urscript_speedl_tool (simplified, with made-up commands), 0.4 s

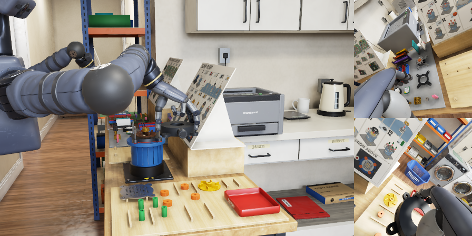R -11 224 986, -1 100 2, 98 0 19, 87, tips 11 3 124, 22 104 125, 3 106 125, -14 103 122, -21 39 59. L -321 206 1515, 0 100 0, -85 0 -53, 96, tips 15 12 123, 21 -106 124, 4 -106 125, -13 -107 122, -28 -104 102. Base. Camera 446, 0 20 98, 100 1 0

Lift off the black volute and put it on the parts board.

right: speedl(in_tool([-0.218, 0.062, 0.159, 0.02, 0.03, 0.02]), a=5)
right: rq_move(64)
right: set_thumb([0.000, 0.000, 0.000])
right: set_index([0.000, 0.000, 0.000])
right: set_middle([0.000, 0.000, 0.000])
right: set_ring([0.000, 0.000, 0.000])
right: set_little([0.000, 0.000, 0.000])
left: speedl(in_tool([0.000, 0.000, 0.000, 0.00, 0.00, 0.00]), a=5)
left: rq_move(0)
left: set_thumb([0.000, 0.000, 0.000])
left: set_index([0.000, 0.000, 0.000])
left: set_middle([0.000, 0.000, 0.000])
left: set_ring([0.000, 0.000, 0.000])
left: set_little([0.000, 0.000, 0.000])
set_base([0.000, 0.000, 0.000])
